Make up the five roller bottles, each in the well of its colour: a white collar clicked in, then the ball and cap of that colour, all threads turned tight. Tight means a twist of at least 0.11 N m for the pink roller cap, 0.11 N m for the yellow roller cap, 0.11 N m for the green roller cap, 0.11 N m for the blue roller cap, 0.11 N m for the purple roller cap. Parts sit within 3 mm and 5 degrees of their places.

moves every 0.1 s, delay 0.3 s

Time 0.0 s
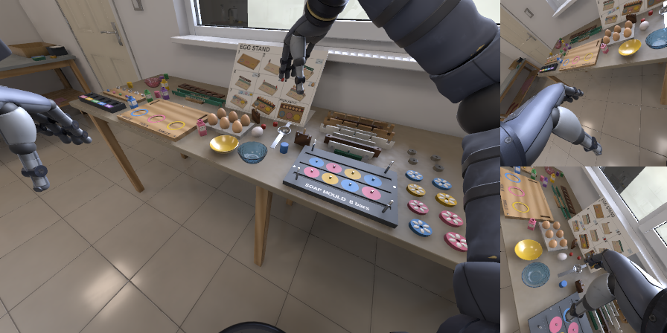C541 R525534367500600500482500598096t515488623i521606624m504606625r487607622l472604602e592526312 L424546307500600500518500402096t515512623i521394624m504394625r487393622l472396602e367531242 E490542

hold
R500498500 L500498500
R500495500e500495500 L500495500e500495500
R500490500e500490500 L500490500e500489500
R500485500e501485500 L500485499e500485500
R500481499e500481500 L500481499e500481500
R500477500e499478500 L500477500e500478501
R500473500e498476500 L500473500e501476502
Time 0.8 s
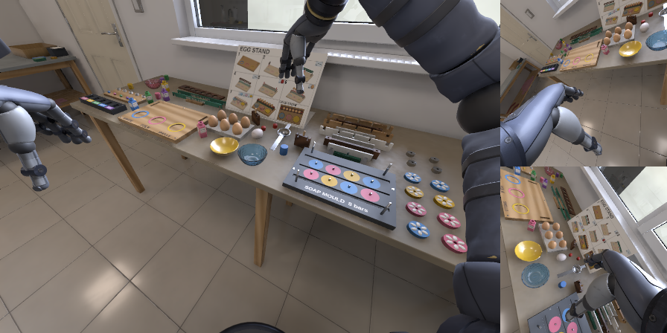C542 R525533367500600500482500598096t515488623i521606624m504606625r487607622l472604602e592526312 L424545307500600500518500402096t515512623i521394624m504394625r487393622l472396602e367531242 E490542

R500474500e499476500 L500475500e501476501
R500476499e500477500 L500477500e500477500
R501479500e500478500 L500478500e500478500
R500479500e500479500 L500479500e500479500
R500479500e500479500 L500479500e500479500
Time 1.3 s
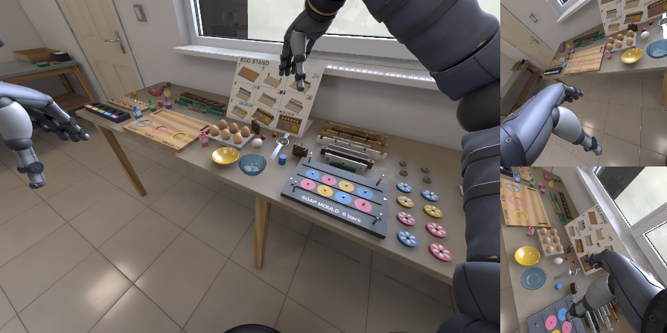C541 R525532367500600500482500598096t515488623i521606624m504606625r487607622l472604602e591526312 L424544307500600500518500402096t515512623i521394624m504394625r487393622l472396602e367531242 E490542

R500478500e500479500 L500479500e500479500
R500480500e501480500 L500480499e500479500
R500479499e500478500 L500478499e500478500
R500478500e500478500 L500477500e500478500
R501478500e500478500 L501478500e500478500
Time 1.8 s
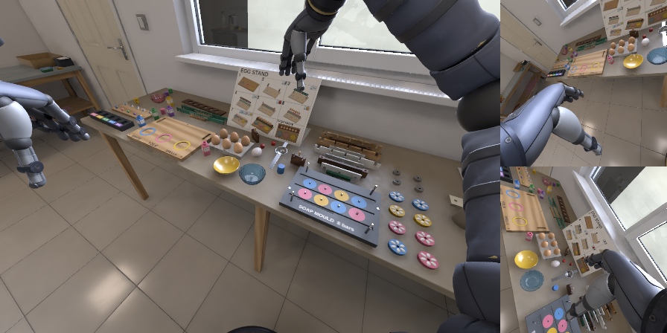C541 R525532367500600500482500598096t515488623i521606624m504606625r487607622l472604602e591526312 L424544307500600500518500402096t515512623i521394624m504394625r487393622l472396602e367531242 E490542

R500479500e500479500 L501479500e500479500
R500480500e500480500 L500480500e500480500
R500481500e500480500 L500481500e500480500
R500480500e501480500 L500480500e500480499
R500480499e500480500 L500480500e500480500
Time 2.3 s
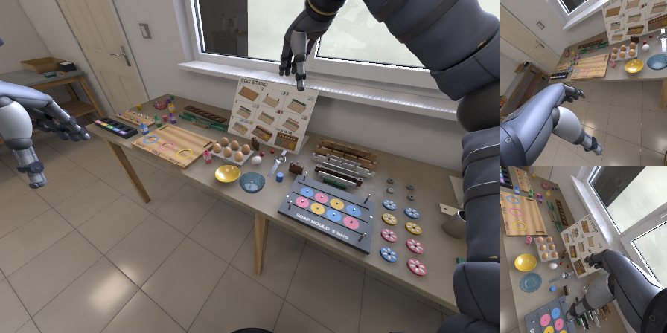C541 R525532367500600500482500598096t515488623i521606624m504606625r487607622l472604602e591526312 L424544307500600500518500402096t515512623i521394624m504394625r487393622l472396602e368531242 E490542

R500480499e500480500 L500480500e500481500
R500481500e500481500 L500481500e500481500
R500482500e501481500 L500482500e500481499
R500485500e502483500 L500485500e499482498
R501489500e502487500 L500489499e499486498
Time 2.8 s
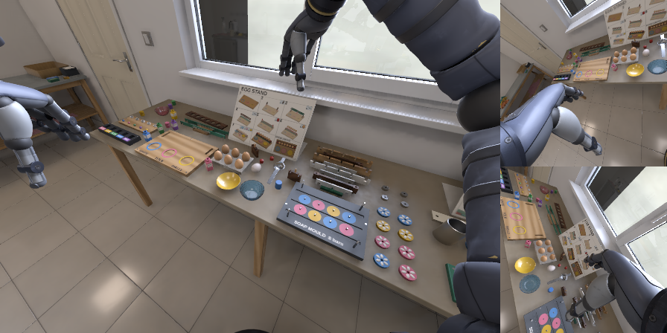C541 R525532367500600500482500598096t515488623i521606624m504606625r487607622l472604602e591525312 L424544307500600500518500402096t515512623i521394624m504394625r487393622l472396602e368531242 E490542

Re501493500
R500498500 L500498500
L500499501
hold
hold
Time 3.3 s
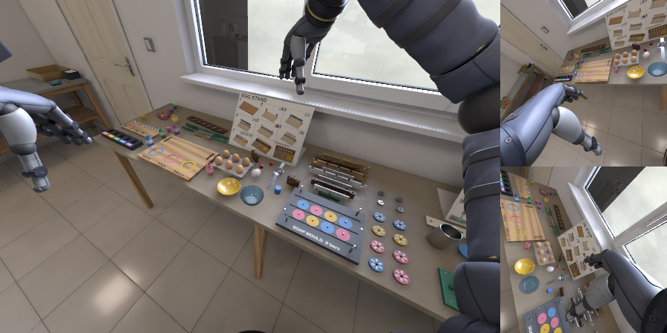C541 R525534367500600500482500598096t515488623i521606624m504606625r487607622l472604602e592526312 L424546307500600500518500402096t515512623i521394624m504394625r487393622l472396602e367531242 E490542

L499501499
L493509499
L486519500
L477530500
L471539500
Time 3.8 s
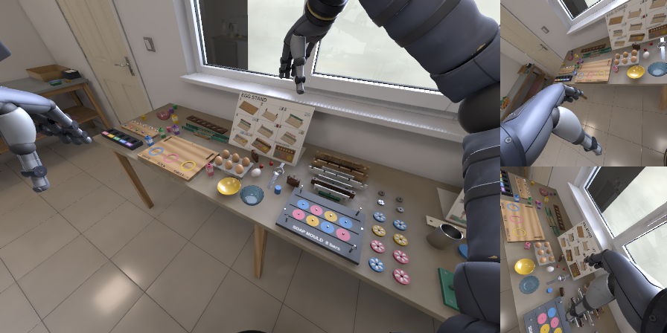C541 R525533367500600500482500598096t515488623i521606624m504606625r487607622l472604602e592526312 L422547307500600500518500402096t515512623i521394624m504394625r487393622l472396602e366533240 E490542

L469543500
L469544499
L468544499
L468543500
R500500500 L469542500
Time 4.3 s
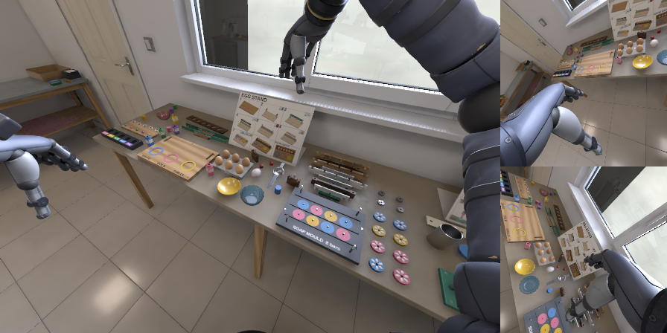C541 R525533367500600500482500598096t515488623i521606624m504606625r487607622l472604602e592526312 L408568307500600500518500402096t515512623i521394624m504394625r487393622l472396602e362546225 E490542

L471540500
L478531500
L485521500
L493510500
L498503500
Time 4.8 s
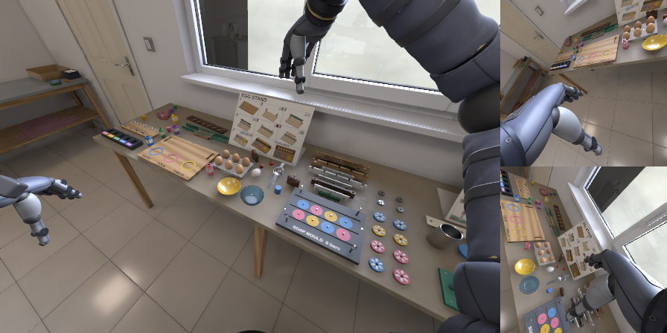C541 R525533367500600500482500598096t515488623i521606624m504606625r487607622l472604602e592526312 L392590307500600500518500402096t515512623i521394624m504394625r487393622l472396602e363553210 E490542

hold
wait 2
B501500505
B503500515
B504500527
R498500501 L498500500 B506500537
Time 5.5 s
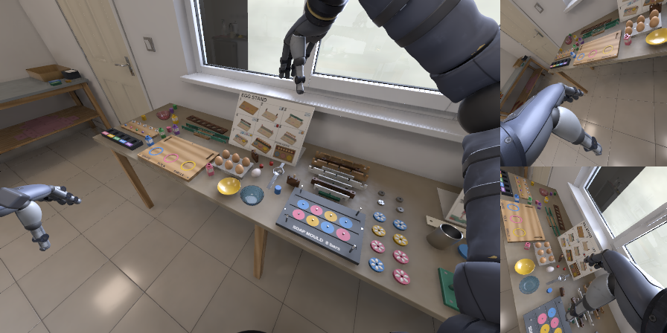C541 R525533367500600500482500598096t515488623i521606624m504606625r487607622l472604602e592526312 L390593307500600500518500402096t515512623i521394624m504394625r487393622l472396602e363553209 E490542

R497500500 L498500499 B508500545
B510500554
B510501561
L500500499 B511501568
R499499500 B513501572
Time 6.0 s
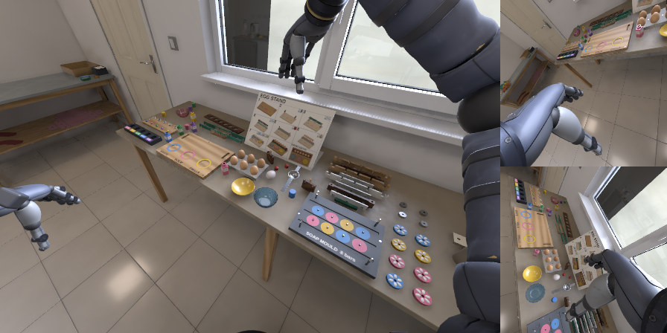C541 R525533367500600500482500598096t515488623i521606624m504606625r487607622l472604602e589526315 L390593307500600500518500402096t515512623i521394624m504394625r487393622l472396602e363554206 E490542

L499500499 B514501575
R499500500 B513501578
B513501579
B513501578
B513501575
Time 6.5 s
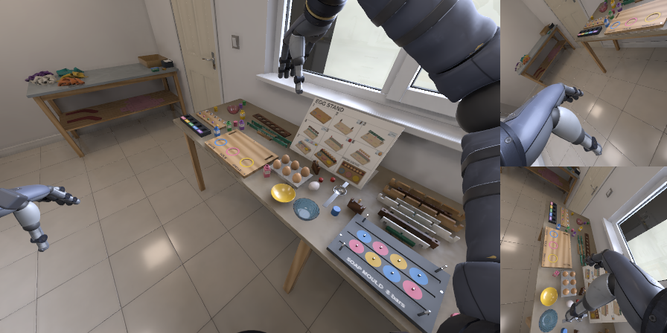C542 R524533367500600500482500598096t515488623i521606624m504606625r487607622l472604602e588526315 L390593307500600500518500402096t515512623i521394624m504394625r487393622l472396602e363554205 E490542

B513501572
B512501567
B510501560
B509501552
L501499499 B508501544
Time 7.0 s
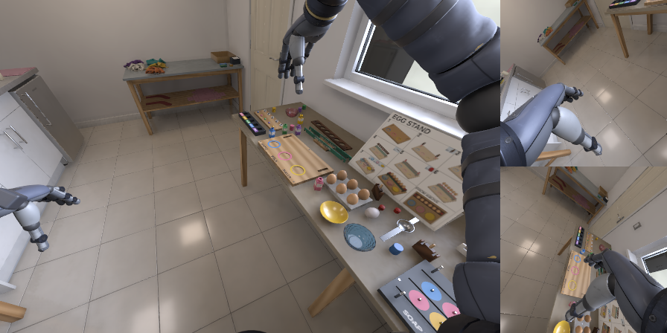C542 R524533367500600500482500598096t515488623i521606624m504606625r487607622l472604602e589526315 L390593307500600500518500402096t515512623i521394624m504394625r487393622l472396602e363554205 E490542

B506500535
R502500500 L501500501 B504500525
B503500515
R503499499 L502499500
hold
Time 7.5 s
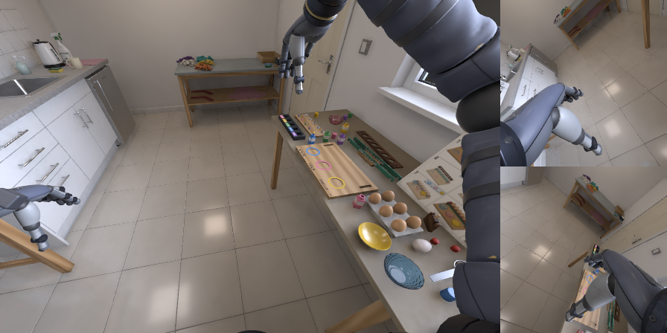C542 R524533367500600500482500598096t515488623i521606624m504606625r487607622l472604602e591526313 L390593307500600500518500402096t515512623i521394624m504394625r487393622l472396602e363554208 E490542

R501500500
L500500500
hold
hold
hold
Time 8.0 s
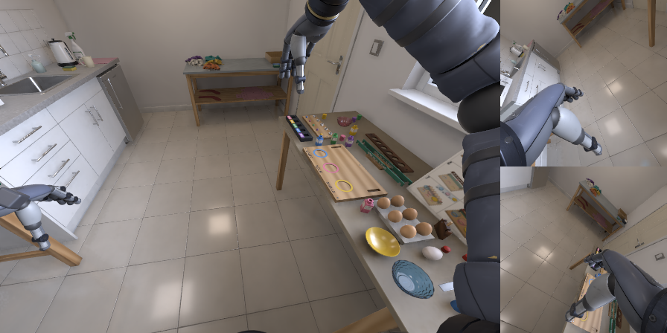C541 R525533367500600500482500598096t515488623i521606624m504606625r487607622l472604602e592526312 L390593307500600500518500402096t515512623i521394624m504394625r487393622l472396602e363553209 E490542

hold
hold
B503500500
B509500501
B514500502
B519500502
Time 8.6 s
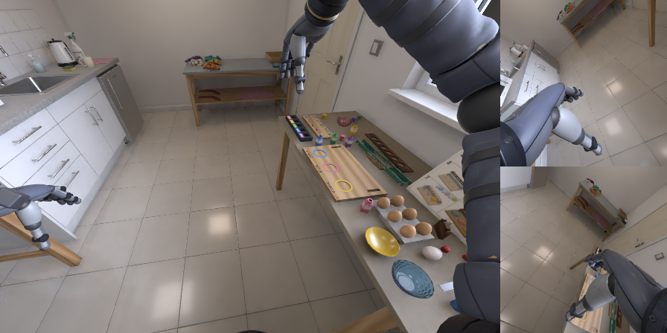C541 R525533367500600500482500598096t515488623i521606624m504606625r487607622l472604602e592526312 L390593307500600500518500402096t515512623i521394624m504394625r487393622l472396602e363554209 E490542

B524500503
B530500503
B534500504
B539500504
B543500505
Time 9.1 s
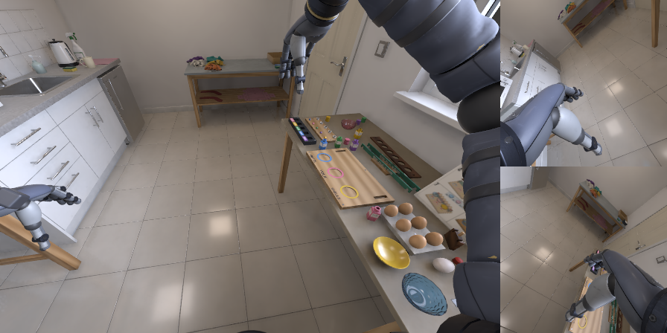C541 R525533367500600500482500598096t515488623i521606624m504606625r487607622l472604602e592526312 L390593307500600500518500402096t515512623i521394624m504394625r487393622l472396602e363554209 E490542

B547500506
B551500507
B555500507
B559500507
B562501508
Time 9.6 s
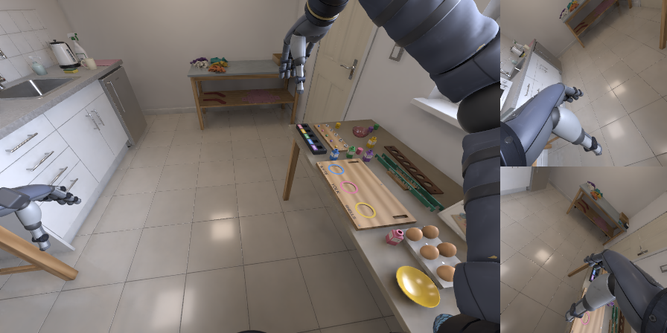C541 R525533367500600500482500598096t515488623i521606624m504606625r487607622l472604602e592526312 L390593307500600500518500402096t515512623i521394624m504394625r487393622l472396602e363554209 E490542

B564501508
B566501507
B569500506
B571500507
B572501509
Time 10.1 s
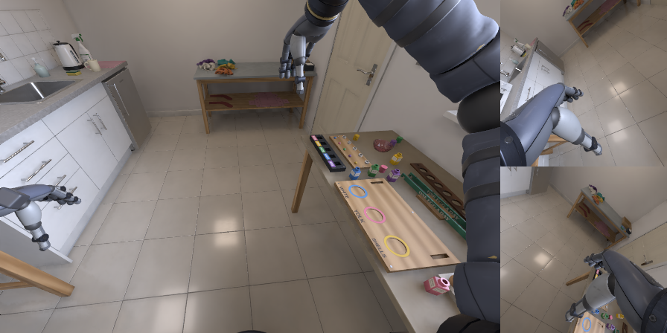C541 R525533367500600500482500598096t515488623i521606624m504606625r487607622l472604602e592526312 L390593307500600500518500402096t515512623i521394624m504394625r487393622l472396602e363553209 E490542

B572501510
B573501508
B573501507
B573501508
B573501507
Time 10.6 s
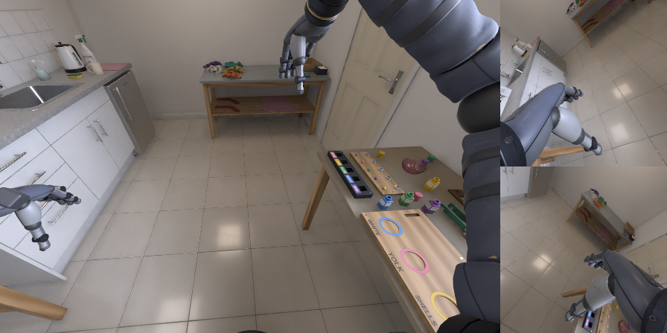C541 R525533367500600500482500598096t515488623i521606624m504606625r487607622l472604602e592526312 L390593307500600500518500402096t515512623i521394624m504394625r487393622l472396602e363553209 E490542

B572501508
B570500508
B568500507
B567500508
B564501509
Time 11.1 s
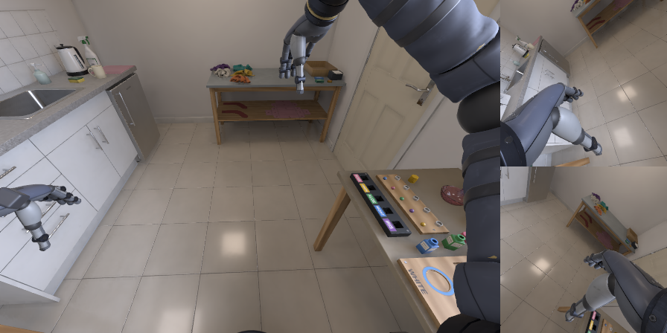C542 R525533367500600500482500598096t515488623i521606624m504606625r487607622l472604602e592526312 L390593307500600500518500402096t515512623i521394624m504394625r487393622l472396602e363553209 E490542

B561501508
B558500506
B555500504
B551500506
B547500507
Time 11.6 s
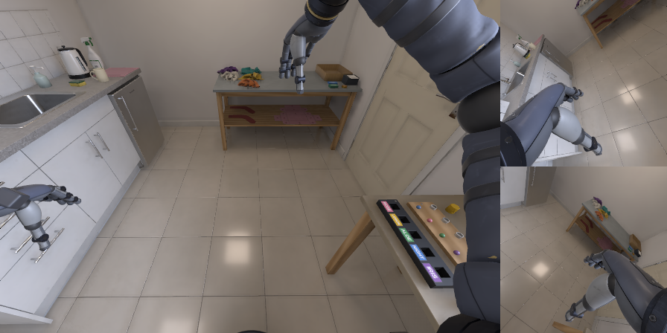C542 R525533367500600500482500598096t515488623i521606624m504606625r487607622l472604602e592526312 L390593307500600500518500402096t515512623i521394624m504394625r487393622l472396602e363553209 E490542

B543500506
B539500505
B534500504
B529500504
B524500503
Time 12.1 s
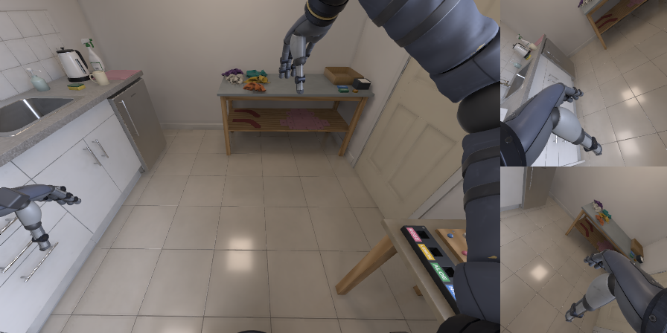C542 R525533367500600500482500598096t515488623i521606624m504606625r487607622l472604602e592526312 L390593307500600500518500402096t515512623i521394624m504394625r487393622l472396602e363553209 E490542

B519500502
B513500502
B508500501
hold
hold
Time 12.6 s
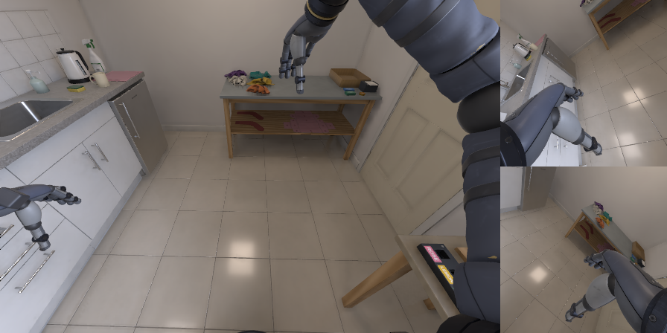C542 R525534367500600500482500598096t515488623i521606624m504606625r487607622l472604602e592526311 L390593307500600500518500402096t515512623i521394624m504394625r487393622l472396602e363553208 E490542

hold
B501500499
B502500495
B504500489
B507500483
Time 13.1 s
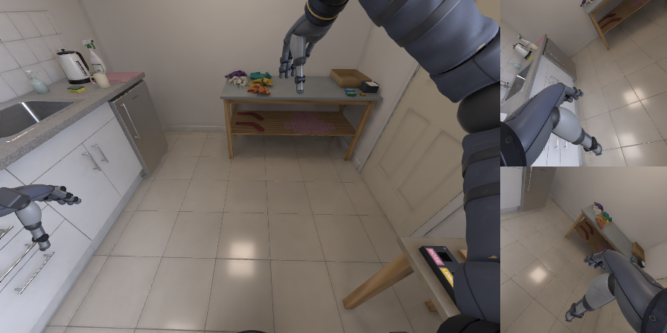C541 R525533367500600500482500598096t515488623i521606624m504606625r487607622l472604602e592526312 L390593307500600500518500402096t515512623i521394624m504394625r487393622l472396602e363554209 E490542

B510500478
L501500501 B511500473
R501501501 B513500467
L501500501 B516499462
B518499457
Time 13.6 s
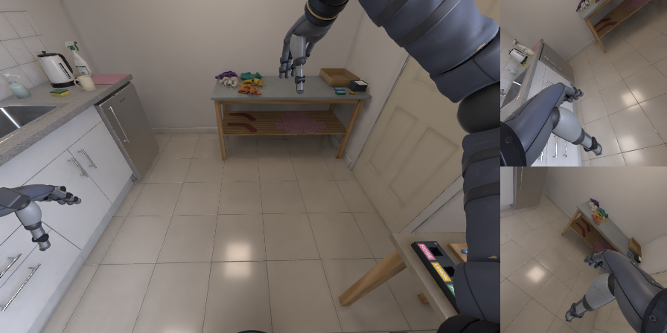C541 R525533367500600500482500598096t515488623i521606624m504606625r487607622l472604602e592526312 L390593307500600500518500402096t515512623i521394624m504394625r487393622l472396602e363553209 E490542

B519499453
R501500501 B521499449
B523499445
B525499441
B527498436
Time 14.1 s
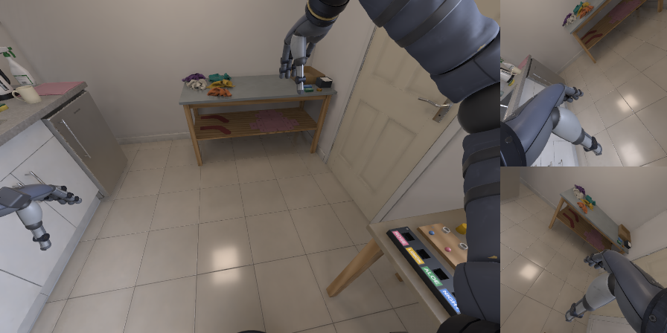C541 R525533367500600500482500598096t515488623i521606624m504606625r487607622l472604602e592526312 L390593307500600500518500402096t515512623i521394624m504394625r487393622l472396602e363553209 E490542

L501500501 B528498432
R502501501 B529498430
B530498428
B531498424
B532497422
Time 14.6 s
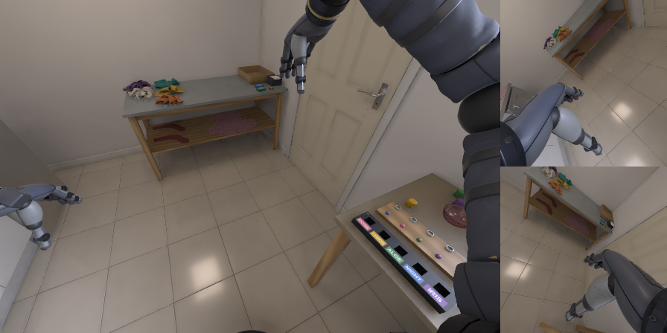C542 R525533367500600500482500598096t515488623i521606624m504606625r487607622l472604602e592526312 L390593307500600500518500402096t515512623i521394624m504394625r487393622l472396602e363553209 E490542

R501500500 B533497420
B534497420
B535497419
L501499500 B535497417
B535497417
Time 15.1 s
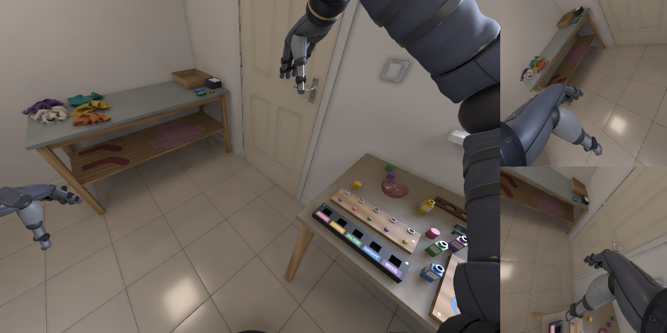C542 R526533367500600500482500598096t515488623i521606624m504606625r487607622l472604602e592526312 L390593307500600500518500402096t515512623i521394624m504394625r487393622l472396602e363553209 E490542

B535497417
B535497416
B534497417
B534497418
B534497420
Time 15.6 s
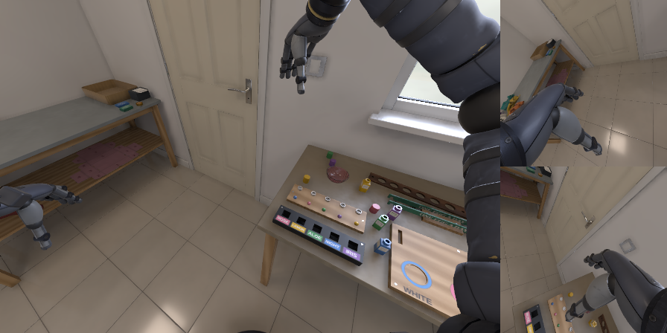C542 R526533367500600500482500598096t515488623i521606624m504606625r487607622l472604602e592526312 L390593307500600500518500402096t515512623i521394624m504394625r487393622l472396602e363553210 E490542

B533497421
B532497423
B531497426
B530497429
B528497432
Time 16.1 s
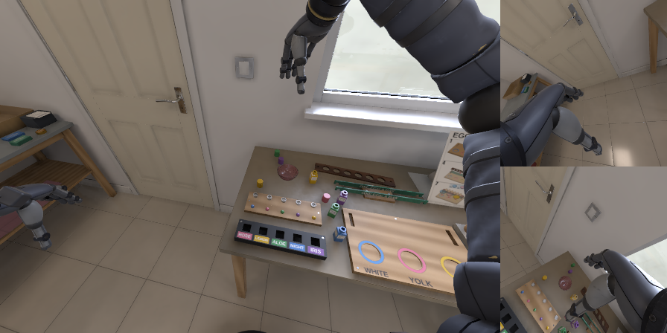C542 R526533367500600500482500598096t515488623i521606624m504606625r487607622l472604602e592526311 L390593307500600500518500402096t515512623i521394624m504394625r487393622l472396602e363553209 E490542

B527497436
B526497440
L500500499 B524498444
B522498448
B521498452
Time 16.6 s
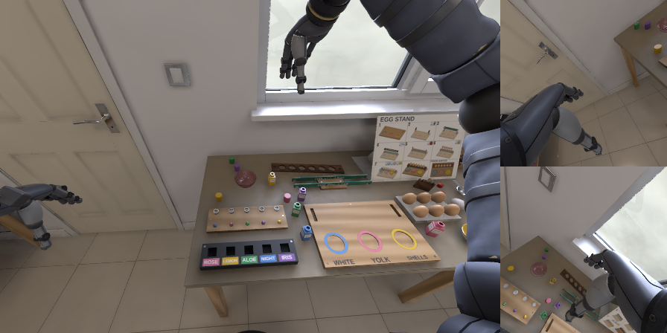C542 R525533367500600500482500598096t515488623i521606624m504606625r487607622l472604602e592526312 L390593307500600500518500402096t515512623i521394624m504394625r487393622l472396602e363553210 E490542

B519498456
L500499499 B517498462
R499499499 B515498466
R499499499 B513498471
B510499476
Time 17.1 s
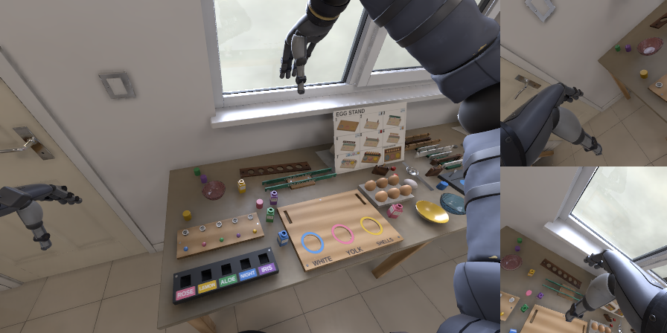C542 R525534367500600500482500598096t515488623i521606624m504606625r487607622l472604602e592526311 L390593307500600500518500402096t515512623i521394624m504394625r487393622l472396602e363553209 E490542

B508499481
B506499485
R499499499 L499500498 B504499490
B501499494
hold
